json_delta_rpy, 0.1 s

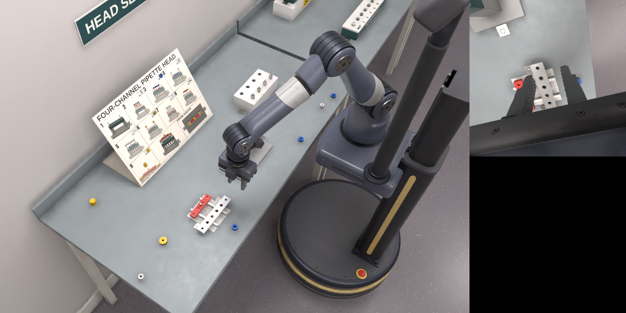R 294 474 125, 1 -1 -100, -100 -2 -1, 38. Base. Camera -124 1115 1262, 34 -51 -79, -83 -56 1

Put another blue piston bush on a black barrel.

{"arm": {"position": {"x": -8.8, "y": 16.5, "z": -11.0}}}
